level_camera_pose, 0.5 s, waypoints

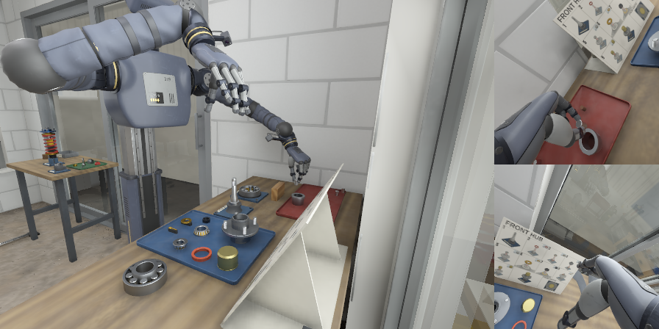R -48 7 541, 0 100 0, 74 0 -67, 96, tips 15 -12 123, 21 106 124, 4 106 125, -13 107 122, -28 104 102. L 212 298 960, 1 100 0, -56 1 83, 4, tips 15 -34 125, 16 -60 126, 7 -44 67, -10 -41 60, -21 -41 54. Base. Camera 426, 0 24 97, 100 -2 0
R488502385500600500574500433096t500500500i500500500m500500500r500500500l500500500 L553575490501600500444501583004t500500500i500500500m500500500r500500500l500500500 B500500500

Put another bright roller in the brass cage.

L513573518500600500423500563000t501494499i501506498m500500501r500500501l500501501
